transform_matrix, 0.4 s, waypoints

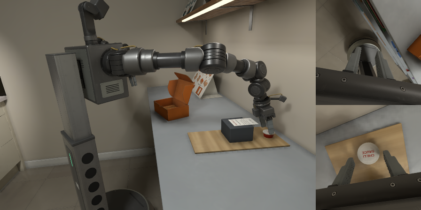R 560 -688 53, 19 -17 -97, -66 -75 0, 63. L 458 300 162, 6 -21 -98, 9 -97 22, 32. Base. Camera -358 -1041 490, 58 75 -31, 77 -63 -8
right matrix: 0.729 -0.657 0.192 0.560 -0.635 -0.754 -0.170 -0.688 0.257 0.002 -0.967 0.053; gripper: 0.063
left matrix: 0.994 0.091 0.060 0.458 0.102 -0.971 -0.214 0.300 0.038 0.219 -0.975 0.162; gripper: 0.032
base: 0.000 0.000 0.000

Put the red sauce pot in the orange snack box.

right matrix: 0.728 -0.657 0.195 0.565 -0.635 -0.754 -0.171 -0.693 0.260 0.001 -0.966 0.031
left matrix: 0.994 0.092 0.059 0.458 0.102 -0.971 -0.214 0.300 0.038 0.219 -0.975 0.162
